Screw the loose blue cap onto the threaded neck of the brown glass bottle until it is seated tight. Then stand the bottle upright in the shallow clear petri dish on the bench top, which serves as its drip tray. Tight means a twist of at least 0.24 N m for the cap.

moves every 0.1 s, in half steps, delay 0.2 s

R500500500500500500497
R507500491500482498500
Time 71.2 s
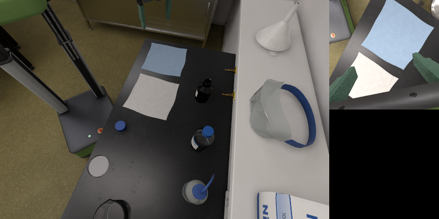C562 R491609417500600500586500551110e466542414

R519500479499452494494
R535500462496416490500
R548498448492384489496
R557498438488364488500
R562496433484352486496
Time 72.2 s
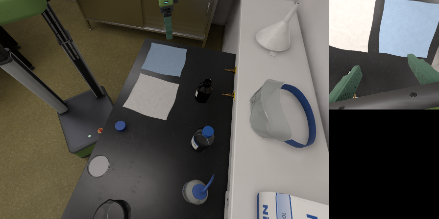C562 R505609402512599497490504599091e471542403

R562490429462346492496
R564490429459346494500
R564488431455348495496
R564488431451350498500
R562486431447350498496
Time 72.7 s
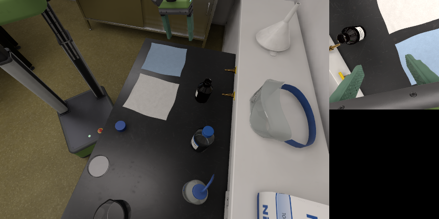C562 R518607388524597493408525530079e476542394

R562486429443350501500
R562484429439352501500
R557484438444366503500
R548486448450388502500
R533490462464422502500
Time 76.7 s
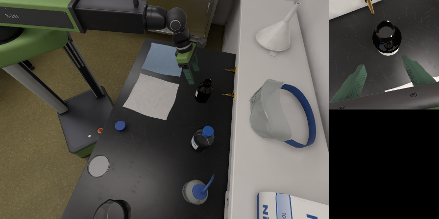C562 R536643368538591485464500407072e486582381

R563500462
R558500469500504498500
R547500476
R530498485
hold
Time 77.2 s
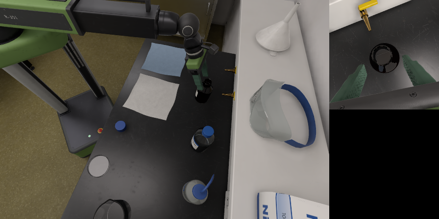C562 R546643360538591484461500408072e496582374

R506498497500500500500
hold
hold
hold
R500500500500500500460
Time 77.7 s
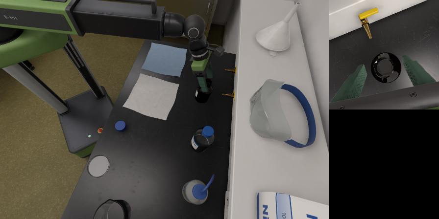C562 R550643358538591484460500408072e500582373

R500500500500500500460
R500500500500500500460
R500500500500500500470
hold
hold
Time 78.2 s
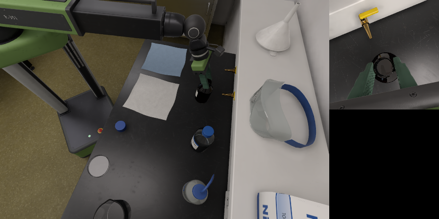C562 R550643358538591484460500408038e500582373

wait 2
R500496500
R500482500e500482500
R500466500e500466500
R500452498e500454500
R500452498e500454500
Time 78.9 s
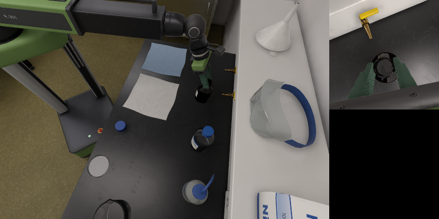C562 R550642358538591484460500408037e500581373

R500462500e500466500
Re498482500
hold
R498496500
hold
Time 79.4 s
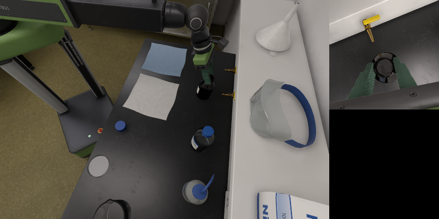C562 R550635358538591484460500408037e500574373

hold
R479498493
R455498487500502500500
R428498477500504500500
R410498472500506500500
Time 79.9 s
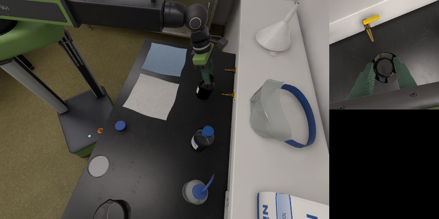C562 R550635358538591484460500408037e500573373

R415498473500506500500
R428500477
R453500485500504500500
hold
hold
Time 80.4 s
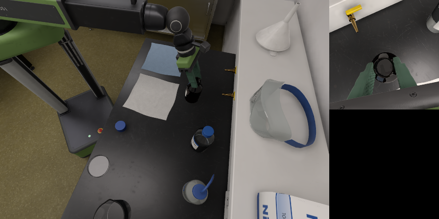C562 R536634354538591483458500409037e486573370

hold
hold
hold
hold
hold
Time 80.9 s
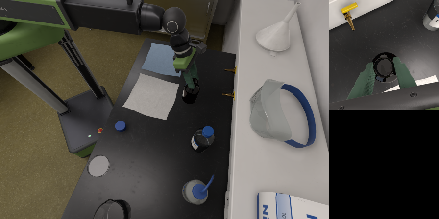C562 R532634352537591482456500410037e483573369

hold
R498504500e498506502
R498516500e498520502
R498534500e498536500
R498546500e498548500
R500548500e498550500
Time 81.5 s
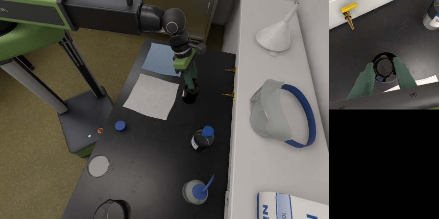C562 R532636353537591482457500410037e483574369

R500536500e502538500
hold
hold
hold
hold
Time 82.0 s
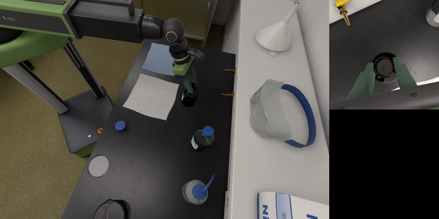C562 R532643353538591482457500410037e483582369

R500498500500500500500
hold
hold
hold
R500500500500500500520
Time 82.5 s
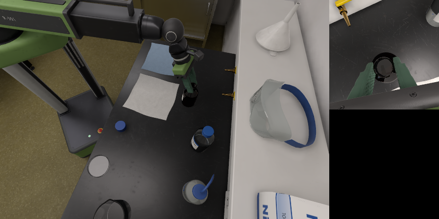C562 R532643353538591482457500410037e482582369

hold
hold
hold
hold
hold
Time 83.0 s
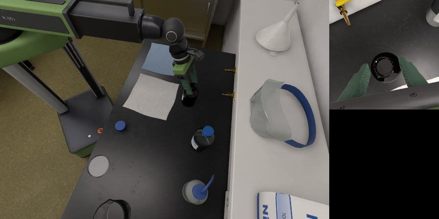C562 R533643353538591482457500410057e483582369

R500496500
R500484500e498484500
R500464500e496466501
R500446500e496450501
R500436500e496440501
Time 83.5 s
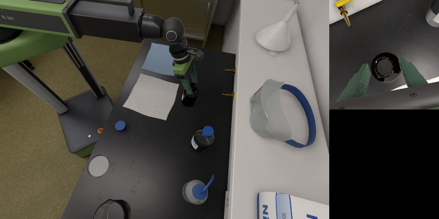C562 R533642353538591482457500410057e483581369

R500440500e500440500
R500454500e500454500
hold
hold
hold
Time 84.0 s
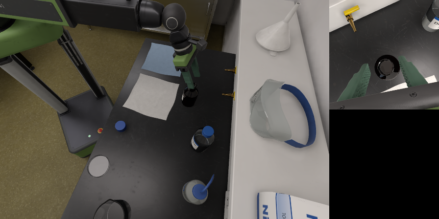C562 R532631353538591482457500410057e483571369

hold
R467504485503502504500
R430508469504506510504
R387514449506510515500
R356516438509512519503
R339518430512514522500
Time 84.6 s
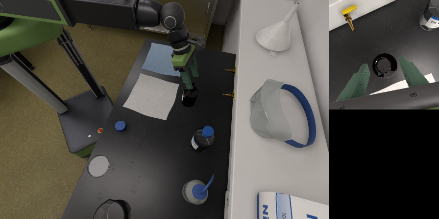C562 R529631351536592482456500410061e480570368

R331518428512516524500
R328518426514518524500
R328516426514520524505
R326512426516520524500
R326510426516522524500
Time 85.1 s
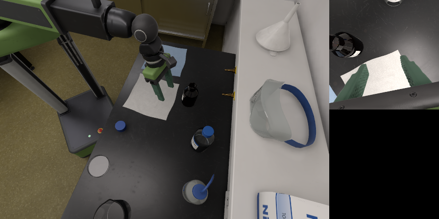C562 R500634338523596486448500415064e461570355

R326508426516524522500
R331506430516524522504
R353506438515522518500
R381504450513518516500
R424502467508514511500
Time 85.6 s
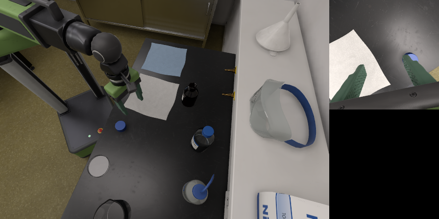C562 R467636324508600494436501423073e440569340

hold
hold
hold
hold
hold
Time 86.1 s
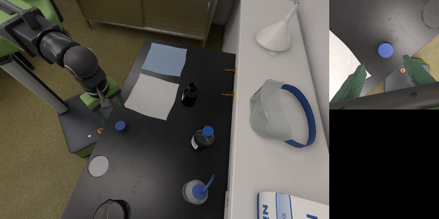C562 R452637318501600500430501429073e430570332

R500500500
R500508500e500508498
R500522500e500522498
R500540500e500540498
R500558500e500552498
R500574500e500560498
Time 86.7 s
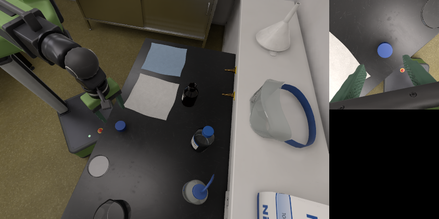C562 R451638318501600499429500429073e430570332

R500576500e500562498
R500576500e500564498
R500576500e500564498
R500576500e500564498
R500576500e500564498
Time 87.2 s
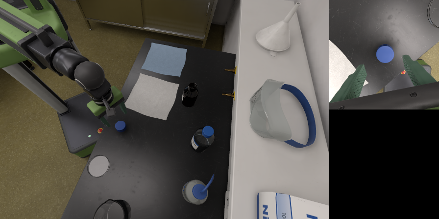C562 R451650318501600500429500429073e430582332

R500570500e500564498
R500558500e500558498
R500540500e500540498
hold
hold
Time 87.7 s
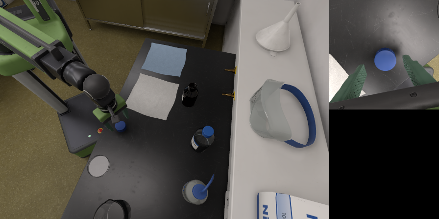C562 R451662318501600499429500429073e430594332

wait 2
R500504500
R500516500e500516498
R500532500e500532498
R500546500e500546498
R500548500e500548498
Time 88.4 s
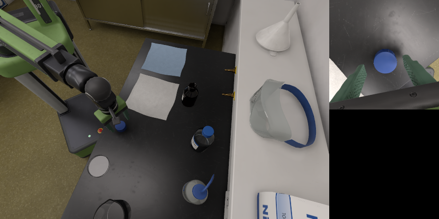C562 R451664318501600499429500429073e430597332

R500538500e500538498
hold
hold
hold
hold
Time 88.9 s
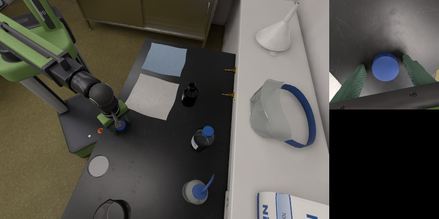C562 R451672318501600499429500429073e430605332

R499500496
R499500494500500500460
R499500494500500500460
R500500498500500500460
hold
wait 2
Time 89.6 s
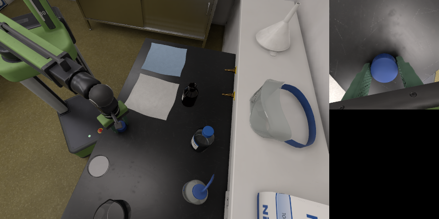C562 R451672317501600499429500429046e430605331

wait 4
R500500498
hold
hold
R500496500
R500486500e500486500
R500472500e500472500
R500454500e500458498
